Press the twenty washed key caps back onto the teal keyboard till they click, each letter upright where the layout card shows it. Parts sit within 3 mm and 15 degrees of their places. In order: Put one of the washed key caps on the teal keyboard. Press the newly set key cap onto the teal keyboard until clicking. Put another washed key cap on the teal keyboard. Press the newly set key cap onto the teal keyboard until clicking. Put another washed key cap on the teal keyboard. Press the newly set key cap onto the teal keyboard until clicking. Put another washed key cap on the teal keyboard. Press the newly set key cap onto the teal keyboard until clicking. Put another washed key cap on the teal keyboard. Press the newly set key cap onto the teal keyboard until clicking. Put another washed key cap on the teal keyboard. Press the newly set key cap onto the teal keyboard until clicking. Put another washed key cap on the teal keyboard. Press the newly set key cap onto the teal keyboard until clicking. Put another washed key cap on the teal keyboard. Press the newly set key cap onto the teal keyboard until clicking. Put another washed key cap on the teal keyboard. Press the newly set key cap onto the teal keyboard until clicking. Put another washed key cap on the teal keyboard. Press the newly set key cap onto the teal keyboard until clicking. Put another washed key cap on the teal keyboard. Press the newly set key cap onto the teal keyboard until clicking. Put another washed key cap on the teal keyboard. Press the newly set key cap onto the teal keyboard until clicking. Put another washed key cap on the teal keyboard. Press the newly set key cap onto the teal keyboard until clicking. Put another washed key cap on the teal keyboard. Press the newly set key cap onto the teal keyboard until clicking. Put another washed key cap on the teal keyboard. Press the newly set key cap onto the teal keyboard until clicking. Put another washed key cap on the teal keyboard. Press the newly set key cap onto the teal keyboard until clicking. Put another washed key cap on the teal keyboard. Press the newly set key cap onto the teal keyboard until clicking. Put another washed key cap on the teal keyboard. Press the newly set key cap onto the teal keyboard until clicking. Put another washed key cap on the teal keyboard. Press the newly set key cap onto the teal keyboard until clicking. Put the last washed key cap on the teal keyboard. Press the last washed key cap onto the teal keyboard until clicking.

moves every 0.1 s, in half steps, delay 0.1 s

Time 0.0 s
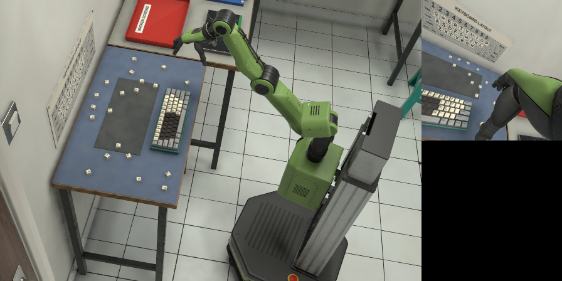C552 R514823591500600500410500543096t515488623i521606624m504606625r487607622e583830575

hold
Rm500498500
Ri498500500m500481499r500489501
Ri496500500m500456485r500458494
Ri495500500m502444462r502436467
Rm502458456r503448447
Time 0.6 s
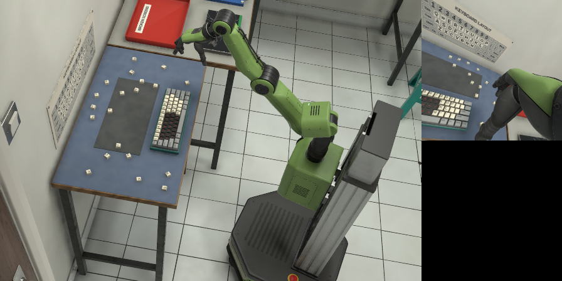C552 R514823591500600500410500543081t515488623i517606624m504562610r488564614e583830575

Ri498500500m502482468r502477457
Rr501496478
Rm500499494r500499493
Rm500500496r500500495
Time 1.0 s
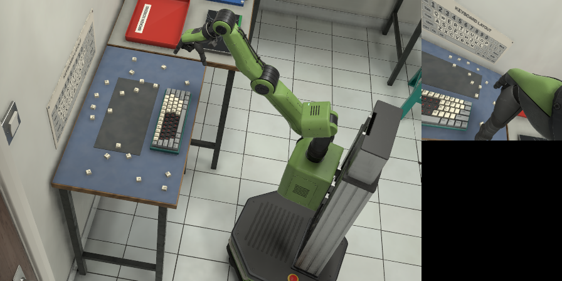C552 R514823591500600500410500543072t515488623i516605624m506544578r490539570e583830575

R500498500
R500492500r500501498e500494500
R500484500e497486501
R500478500e497478501
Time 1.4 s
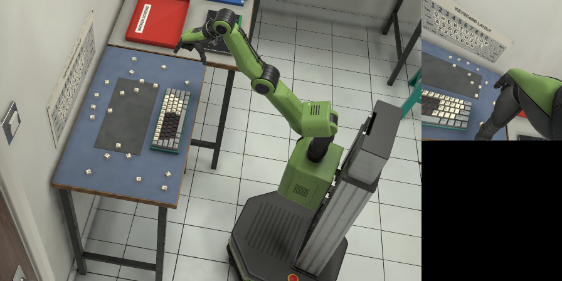C552 R514822591500600500410500543072t515488623i516605624m506544575r490540566e583829575

R500472500e500472500
R500464500e500464500
R500456500e504454497
R498450499e510444494
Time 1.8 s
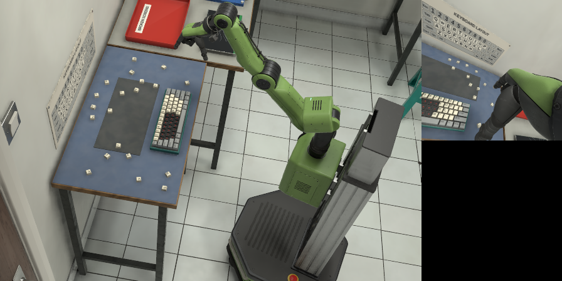C552 R514816591500600500410500543072t515488623i516605624m506544575r490540566e583824575

R498444499e515436493
R498444499e513440493
R500448500e506448497
R497452501e503452499
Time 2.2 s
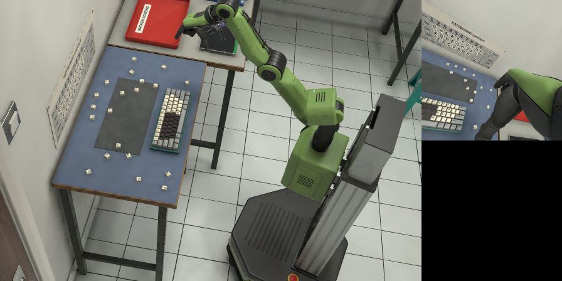C552 R514805591499600501410499544072t515488623i516605624m506544575r490540566e585811574

R497450501e503452499
R498450499e501454498
R500452500e500454500
R497454501e500456500
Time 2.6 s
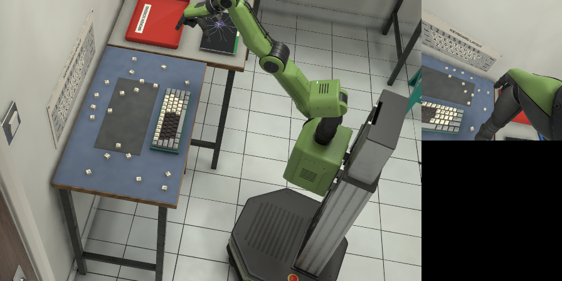C552 R514793591499600501410499544072t515488623i516605624m506544575r490540566e585799574

R497452501e500454500
R498452499e500454500
R500450500e503452499
R500450500e503452499
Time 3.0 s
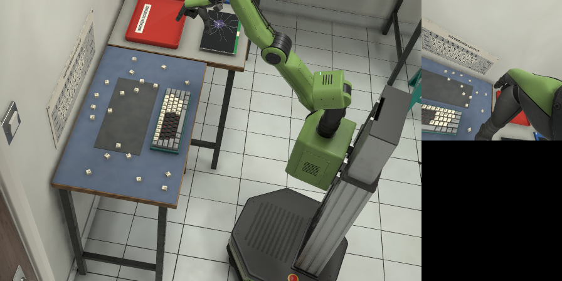C552 R514783591500600501410499544072t515488623i516605624m506544575r490540566e585789574

R499450502e503452499
R497450501e503452499
R498454499e497456501
R498454499e497456501
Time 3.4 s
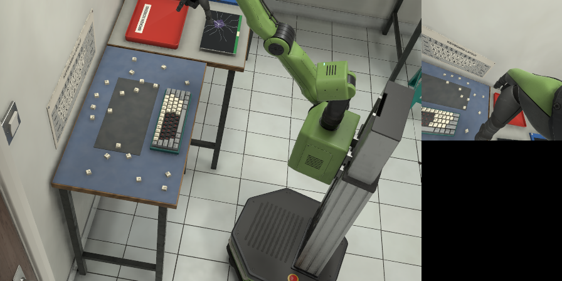C552 R514773591499600501410499544072t515488623i516605624m506544575r490540566e585779574

R498454499e500454500
R500450500e503452499
R500450500e500454500
R498450499e503452499
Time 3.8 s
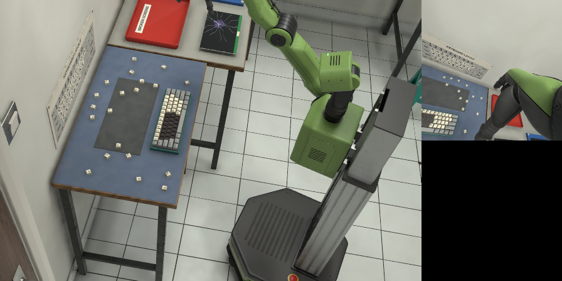C552 R514765591500600501410499543072t515488623i516605624m506544575r490540566e585771574

R497452501e500454500
R498450499e503452499
R499452502e503452499
R500452500e500454500
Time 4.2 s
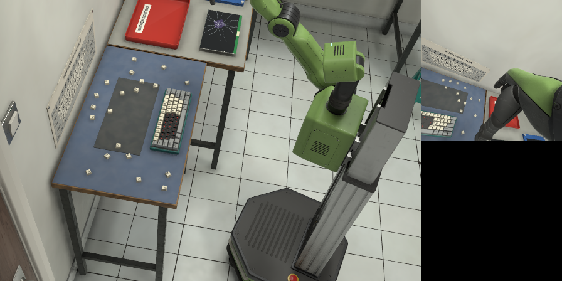C552 R514753591499600501410499544072t515488623i516605624m506544575r490540566e586759574

R500452500e500454500
R498452499e500454500
R498452499e500454500
R498452499e500454500
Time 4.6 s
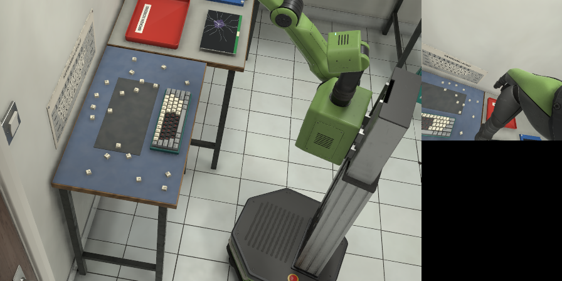C552 R514745591500600501410499543072t515488623i516605624m506544575r490540566e585751574

R499454502e496458503
R499460502e487470507
R499470502e485480507
R498478499e491484504
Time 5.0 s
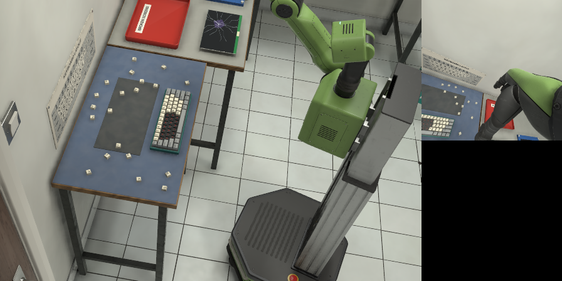C552 R514735591500600500410500543072t515488623i516605624m506544575r490540566e583742575

R501484498e497486501
Re500490500
hold
hold
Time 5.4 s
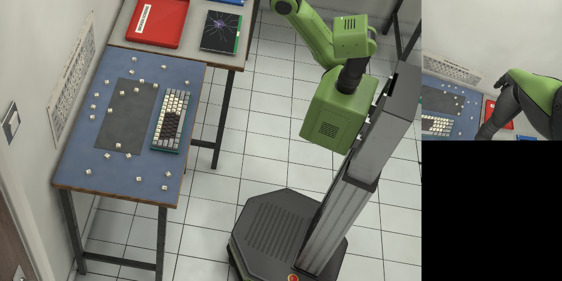C552 R514733591500600500410500543072t515488623i516605624m506544575r490540566e583740575

hold
R500498500 B500500501
B498500507
B495500519
B492500533
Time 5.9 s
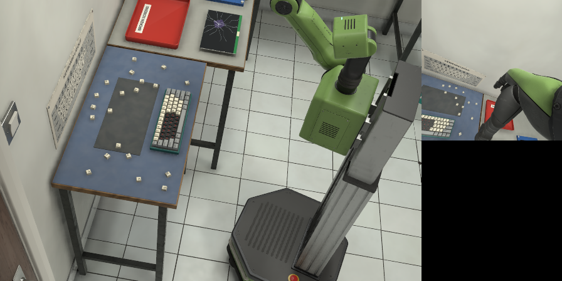C552 R514733590500600500409500542072t515488623i516605624m506544575r490540566e583740575

R500498496 B490500545
R498500495 B487499556
R500500496 B485499565
B483499571
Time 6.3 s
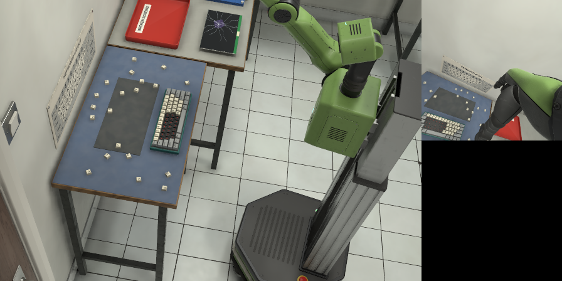C552 R508733565500600500404500526072t515488623i516605624m506544575r490540566e579740561

R501498498 B482499576
R501498498 B482499579
B482498579
B482498578
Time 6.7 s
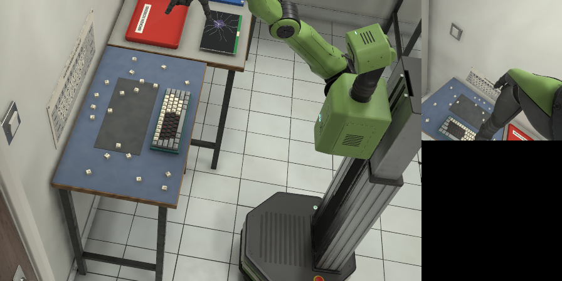C552 R508733530500600500400500504072t515488623i516605624m506544575r490540566e578740543

B483499573
B484499565
B486499558
B489499548
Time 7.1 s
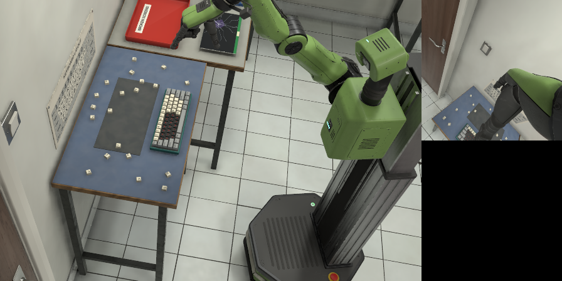C552 R514733501500600500401500484072t515488623i516605624m506544575r490540566e580740527

R499500502 B492499536
R496502503 B494500523
R497502505 B497500510
R499500506
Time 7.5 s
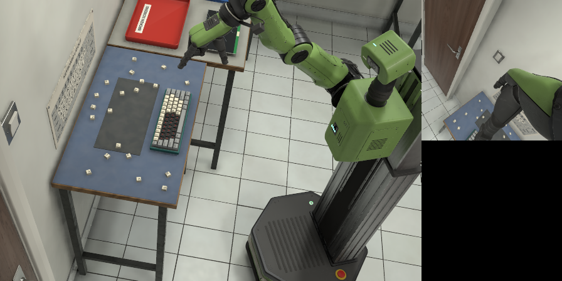C552 R518733490500600500403500477072t515488623i516605624m506544575r490540566e582740522

hold
hold
hold
hold
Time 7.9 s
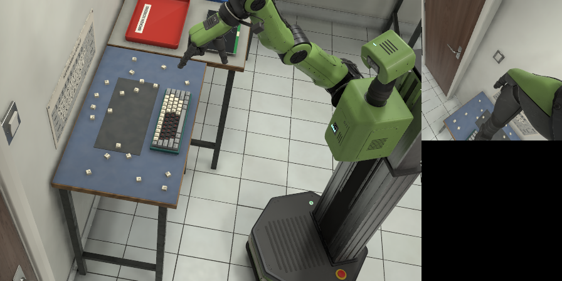C552 R517733491500600500403500477072t515488623i516605624m506544575r490540566e581740522

hold
hold
R487506507499500502500t500507501i500493501
R475514516496500503500t500512501i500489501
R461524526495498504500t500513501i500488501
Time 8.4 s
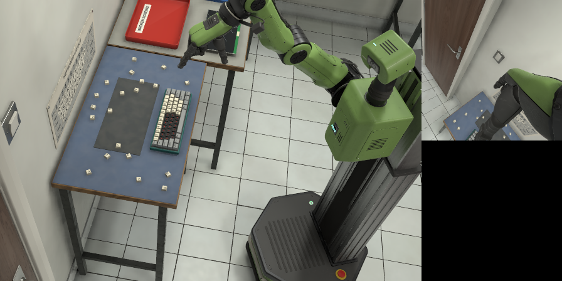C552 R517733491500600500403499477070t515489623i516604624m506544575r490540566e580741522

R453530531494498506500t500511498i499486492
R455532532496500507500t500511492i500486486
R462532532496500507500t501514483i501488483
R467532532496502507500i501490490
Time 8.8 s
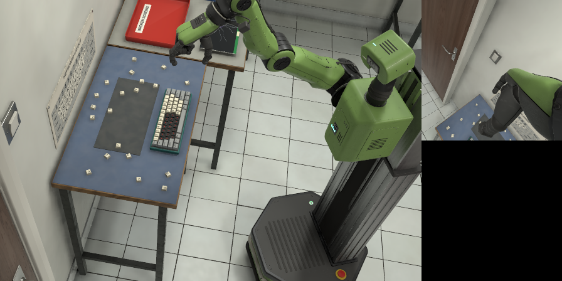C552 R507740498495600496403494476039t516508620i515581615m506544575r490540566e569754525

R467536532497502510500t501510490i501495496
R467540535497502510500t499503496i500497499
R468544537499502511500t500503499i501497500
R471548541499504511500i500498499m500500499
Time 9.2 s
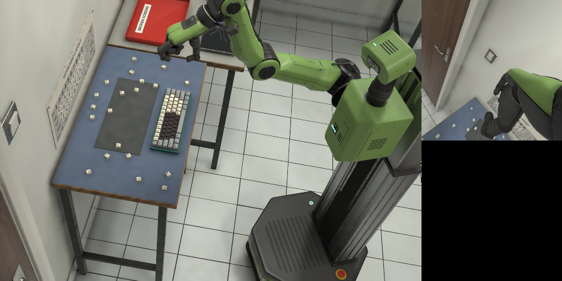C552 R500747504489599494403487478026t517519607i516575608m506544575r490540566e563764527

R474552547499506511500t500503499i500496499m500500498r500500498
R478560552499506513500t500501500i500499500m500499500r501500500
R484568558500506516500t500501500i500497500m500500499r500500499
R491576561502508517500t500501500i500501500m500500501r500500501
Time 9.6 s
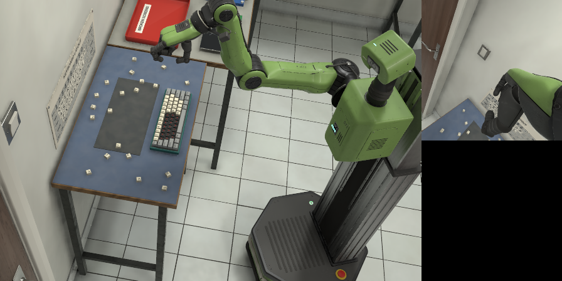C552 R495758514479598493404478481022t516521606i517571607m506544574r490540565e557781532

R500582566504510518500
R507586570505512516500i500501500
R513588569505514516500
R515588568505516516500
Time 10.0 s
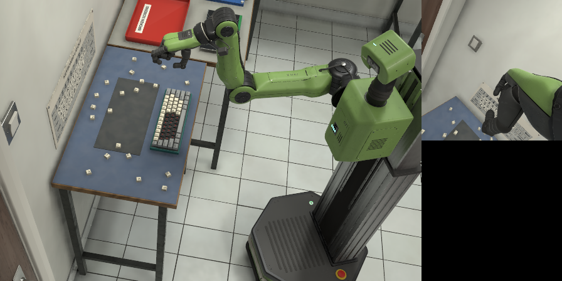C552 R494775527466594498407466488021t516522606i517572607m506544574r490540566e554806539

R517590564507516517500
R518592562507516517500
R518592562507516517500
R518594562507516517500
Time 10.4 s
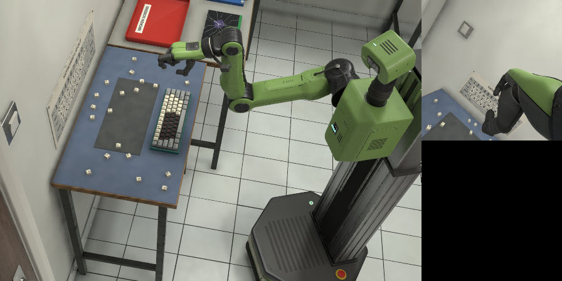C552 R497794541454589506411454496021t516522606i517571607m506544574r490540566e560831551

R519594561506514519500
R520590559505512516500
R521588557505508516500
R520580552504506514500
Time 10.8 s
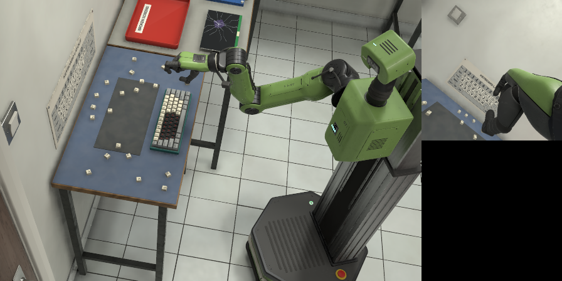C552 R501815556443581515419442503021t516522606i517571607m506544574r490540566e581855575

R520572547503502511500
R517564544502500508500
R516560541503498506500
R515554540
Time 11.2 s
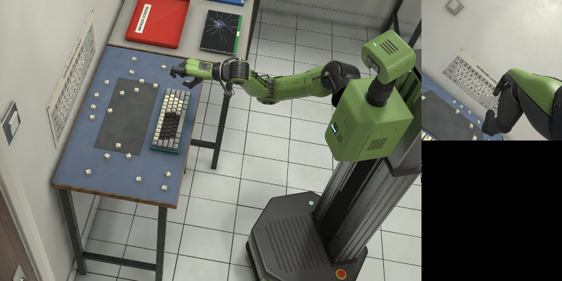C552 R504828565437576518423436503021t516522606i517571607m506544574r490540566e595858590

R516550538501496503500
R514548537500494500500
R512546536501494498500
R510544535500494496500
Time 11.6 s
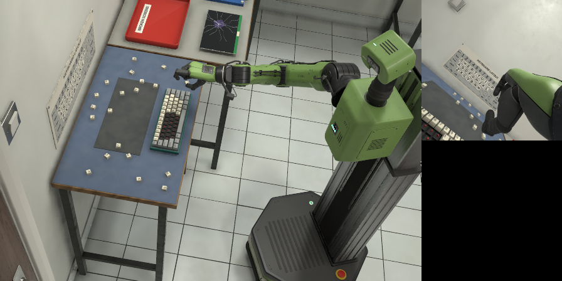C552 R507839573435574517425434500021t516522606i517571607m506544574r490540566e609851608

R509542537498492495500
R510544540498490492500
R509546542497488489500
R507550545497486485500
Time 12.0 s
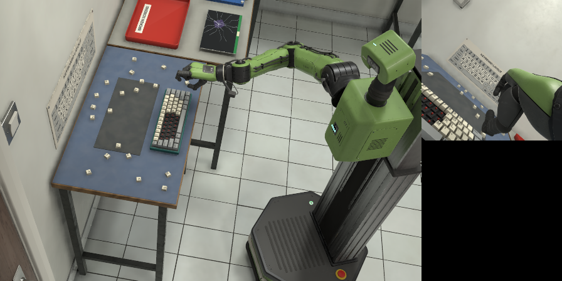C552 R509848581437577513423437496021t516522606i517571607m506544574r490540566e617836622

R504552550496482477500
R500552555495480472500
R494548553495480468500
R493542551496482466500
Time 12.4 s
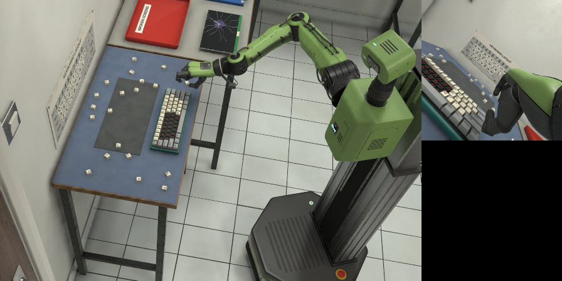C552 R510859591448585503415449488021t516522606i517571607m506544574r490540566e616809631

R492536548497482464500
R496530548497482464500
R500528546499484465500
R507528545500486463500
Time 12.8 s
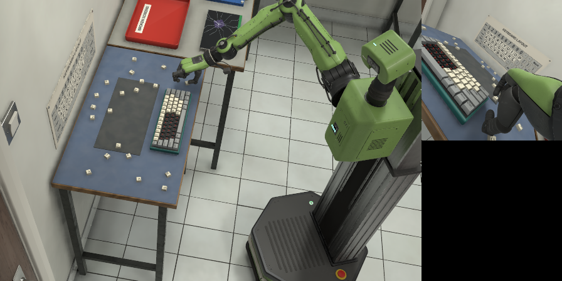C552 R510868602471595495407470477021t516522606i517571607m506544574r490540566e604787627

R514528544501486464500
R517524535500490470500
R516518525500494479500
R509510512501496489500
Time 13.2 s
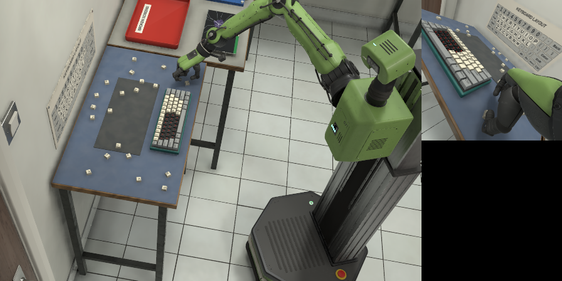C552 R514874611497600492406495467021t516522606i517571607m506544574r490540566e593782620

hold
hold
R500500500
hold
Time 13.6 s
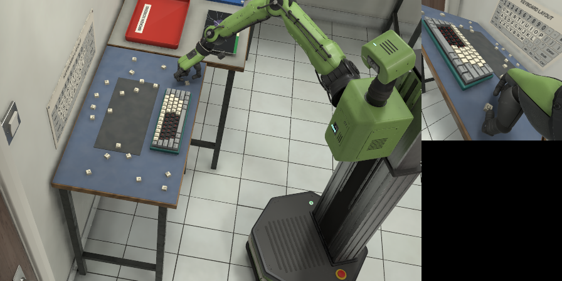C552 R515875612500600493406498466021t516522606i517571607m506544574r490540566e592781620

R499504502501504498500
R498508504502508496500
R498510504504506497500
R499510502504504500500
R501512498506502501500
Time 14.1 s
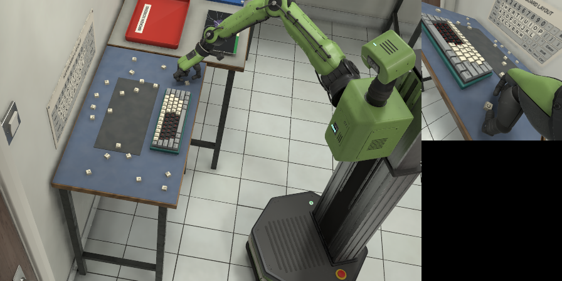C552 R515877613501600495405500470021t516522606i517571607m506544574r490540566e591781619

R501512498508502502500
R501510498
R501508498506502501500
R500508500
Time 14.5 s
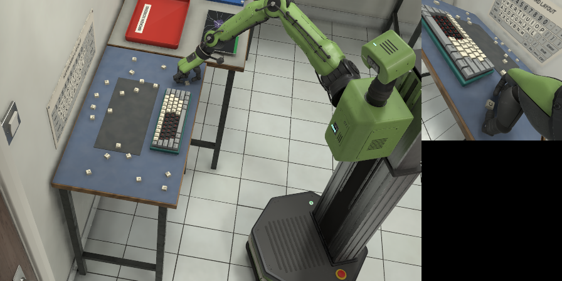C552 R515879613500600499404500471021t516522606i517571607m506544574r490540566e590781618

R501508498506500501500
R501508498506500501500
R499508497506502501500
R499508497
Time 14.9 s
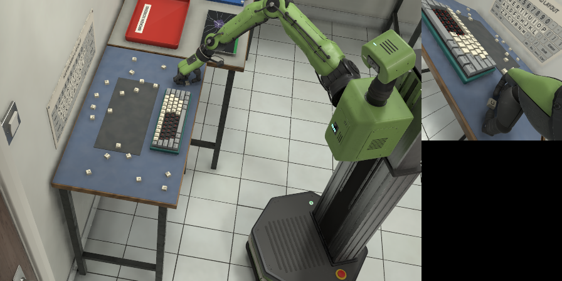C552 R515881613500600503404500471021t516522606i517571607m506544574r490540566e589781618

R500508500505502503500
R500508500506502501500
R500500500498500499500
Ri499501502
